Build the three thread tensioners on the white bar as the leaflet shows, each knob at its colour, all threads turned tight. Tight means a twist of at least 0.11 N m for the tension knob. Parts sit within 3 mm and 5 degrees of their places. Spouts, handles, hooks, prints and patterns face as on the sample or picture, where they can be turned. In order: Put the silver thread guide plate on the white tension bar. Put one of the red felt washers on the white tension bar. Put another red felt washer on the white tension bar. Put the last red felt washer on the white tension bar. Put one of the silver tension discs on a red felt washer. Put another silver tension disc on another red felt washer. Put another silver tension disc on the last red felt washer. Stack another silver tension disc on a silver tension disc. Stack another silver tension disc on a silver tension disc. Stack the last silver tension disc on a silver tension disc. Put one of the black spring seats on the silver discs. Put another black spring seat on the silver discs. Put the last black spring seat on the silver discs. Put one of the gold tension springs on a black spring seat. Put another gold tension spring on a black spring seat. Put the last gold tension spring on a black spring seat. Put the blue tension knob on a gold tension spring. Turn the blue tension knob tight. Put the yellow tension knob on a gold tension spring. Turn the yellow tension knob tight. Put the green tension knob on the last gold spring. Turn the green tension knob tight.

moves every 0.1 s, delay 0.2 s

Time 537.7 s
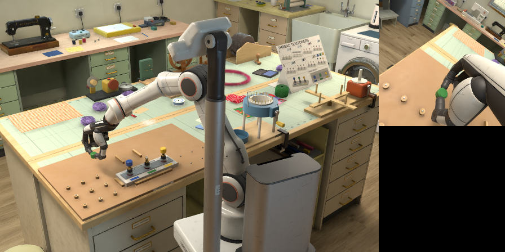C527 R400734648492599492427500568010t525544654i525587656m509564589r486561580l469559572e506622578

R530492502499484500500
R532492501499483500500
R535493502499481500500
R536495502499481500500
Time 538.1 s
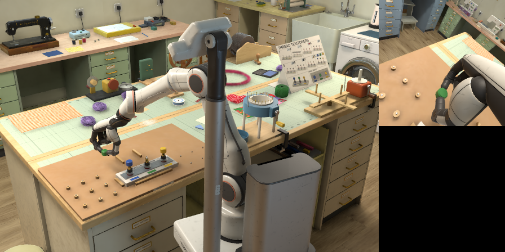C527 R412731650494599490414500550010t525544654i525587656m509564589r486561580l469559572e513620578

R536497502498481499500
R536499502498481499500
R536501503499480499500
R536501502499480499500
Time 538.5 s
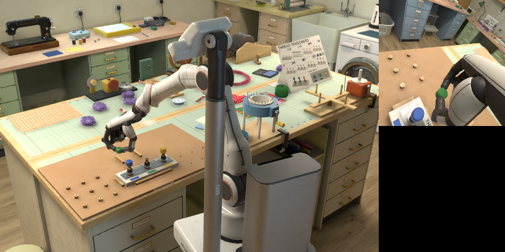C527 R427729651496599489403499525010t525544654i525587656m509564589r486561580l469559572e519619580

R536501502498481499500
R534502502498482499500
R530506501498484498500
R523509501499488498500
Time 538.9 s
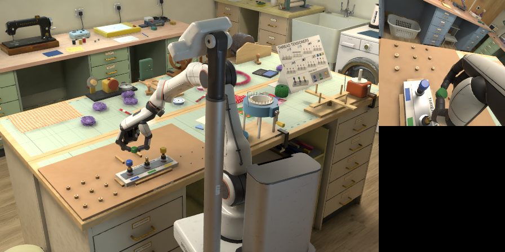C527 R442729652499599489400499496010t525544654i525587656m509564589r486561580l469559572e521620584

R513510500499493498500
R507508499499496499500t502510497
hold
R502500499499500499500
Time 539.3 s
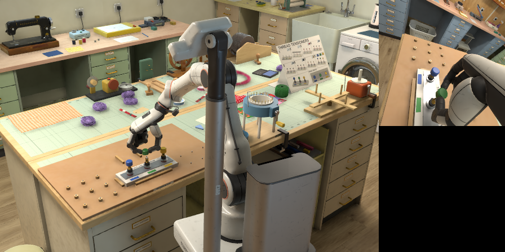C527 R452733653502599489402499478010t525544654i525587656m509564589r486561580l469559572e522622589

hold
hold
hold
R501500500
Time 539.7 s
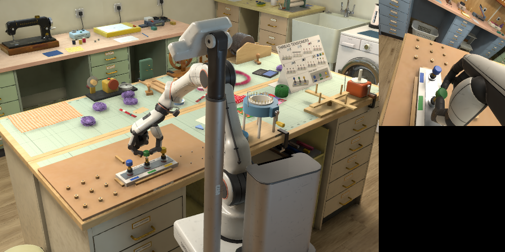C527 R452734652503599487403500477010t525544654i525587656m509564589r486561580l469559572e521622590

R501501500
R502502500
R502503500
R501504500
R501504500
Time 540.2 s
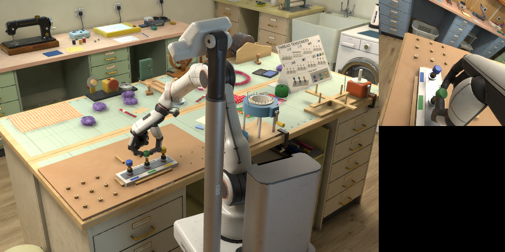C527 R452735653503599487403500477010t525544654i525587656m509564589r486561580l469559572e521623590

R501503499
R501502499
hold
hold
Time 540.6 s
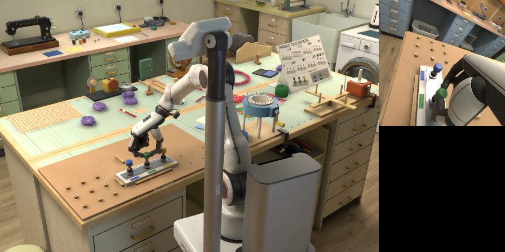C527 R452736653503599487403500477010t526544654i525587656m509564589r486561580l469559572e521623591

R501500500500510500500
R502500500500521500500
R503499499501533500500
R503499499501540500500
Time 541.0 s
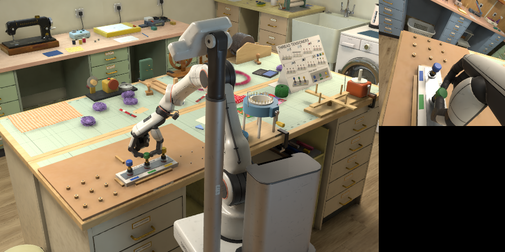C527 R452737653502599487401500487010t526544654i525587656m509564589r486561580l469559572e521622590

R503499498501541501500
R502499498501536501500
R502499498501531500500
R502499498501526499500
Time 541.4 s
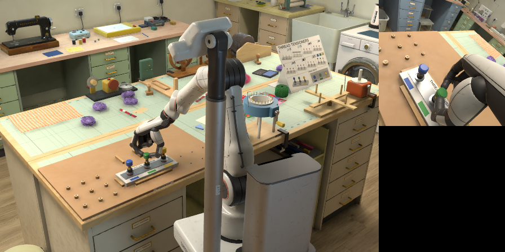C527 R453737653495599487409500542010t526544654i525587656m509564589r486561580l469559572e527616576

R501499498502518499500
R501499499502511500500
R501499499501505500500
hold
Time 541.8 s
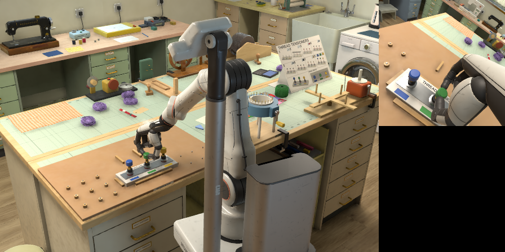C527 R453737653492599490428501569010t526544654i525587656m509564589r486561580l469559572e531614567

R500499499500500500500
hold
Rt501508498i501492497
Rt500503499i500497499
R501498499t500499500i500501500
R501498500t500499500
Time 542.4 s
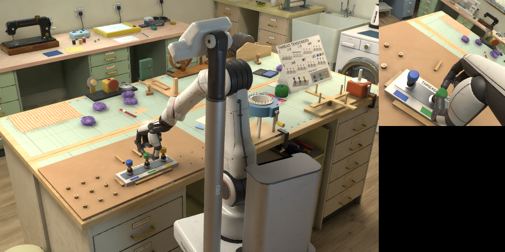C527 R453736653491599491431500573010t525544654i525587656m509564589r486561580l469559572e531614566

R501497500t500498500i500501500
R501497499500499500500t500498499i500502499
R502496498500498500500t500494501i500506499m500499503r500499502l500499502
R504495498500496500500t498490501i498513499m500499508r500496504
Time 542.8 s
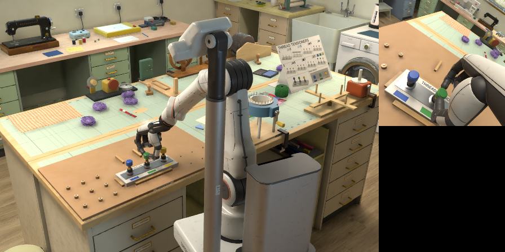C527 R453736653491599491431500573013t525542655i525589657m509564589r486561580l469559572e531614565

R504494497500495500500t495487511i497515509m500499508r500498509l501497507
R504493497500494500500t496487517i497516520m500500509r500500506l501499504
R505493497500494500500t499490518i498510519m500499508r500500504l502497505
R505493497500494500500t502495510m500499506r500500503l501498504
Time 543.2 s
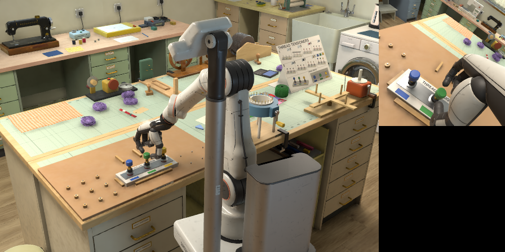C527 R454734652492599491427500569030t523531658i523603659m509563596r486557585l469557576e532613564

R504494497500495500500t501499504m500500504
R503495497500496500500t502500500m500500502r500500503l501500503
R503497498499497500500t500499500r500500503l501500502
R502498499t499498501l500501502
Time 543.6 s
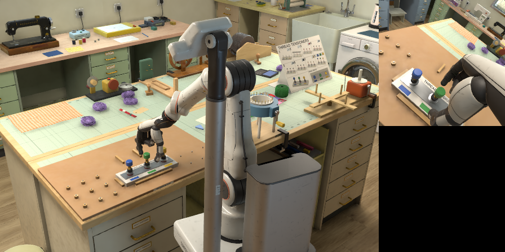C527 R455732651492599491422500563045t522521676i521613678m509562604r486558590l470555581e533613563

Rt498498501r500499502
hold
hold
hold
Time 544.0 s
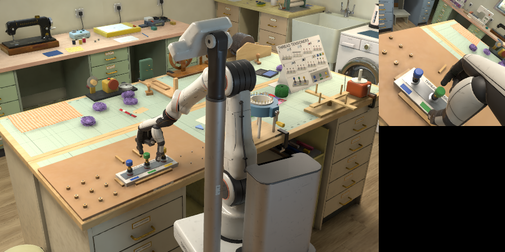C527 R456731650493599490420500560046t521520677i521613678m509562606r486557594l470555584e533613563

hold
R501500500
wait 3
R505499496
R509498494
R513498498
R515498504
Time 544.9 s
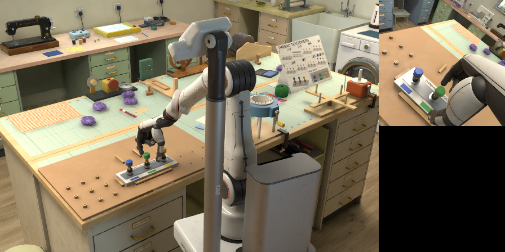C527 R456731650493599490420501560046t521520677i521613678m509562606r486557594l470555584e534613563

R518499503i501496500
R518500498
R515500491i501494500
R510500485
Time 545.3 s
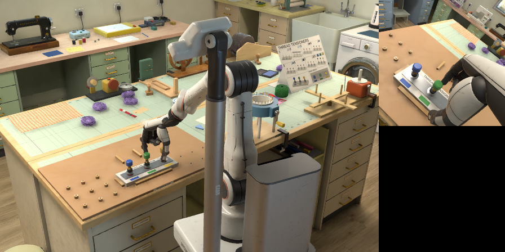C527 R462730650492599490420500560048t521520677i521617678m509562606r486557594l470555584e535613561

R504500482i501494499
R497500481i502496499
R490500484
R486500488i502502501
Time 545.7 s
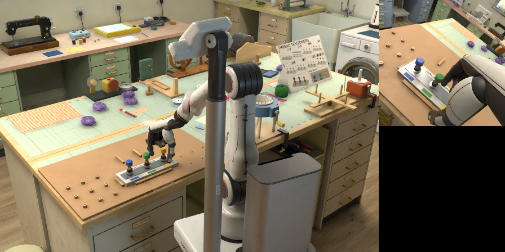C527 R467730646492599490421500561046t521519677i520611678m509562606r486557594l470555584e538613555

R484500495i501505501
R483500502500499500500i500507501
R486500510i499508501
R491500515i498510501
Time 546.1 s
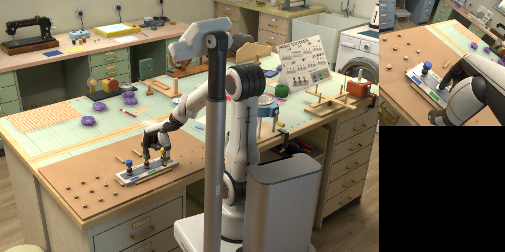C527 R462730641493599490420500560043t521519677i523606678m509562605r486557594l470555584e538612554

R498500518i498510500
R505500518i497506500
R511500515
R514499510i498498500
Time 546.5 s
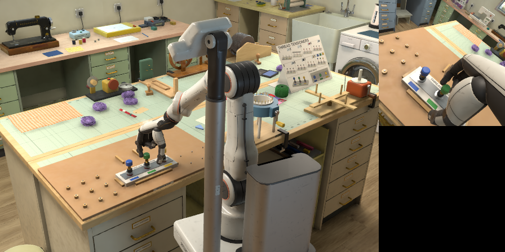C527 R457730644493599490419500559047t521520677i523614679m509562605r486557594l470555584e535613559

R516499504i499496499
R516499498i500495499
R514500491i501495500
R510500486i501496500
